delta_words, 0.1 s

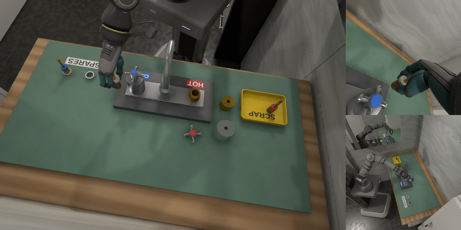R -133 478 299, -2 100 -3, -46 -3 -89, 13, tips 13 25 104, 20 51 106, 4 52 106. Base. Camera 616, 5 92 39, 100 -5 0

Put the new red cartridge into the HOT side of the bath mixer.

R right 78 up 10 near 42 ccw 3 close 12t502517494i498491497m501491497 B500500500
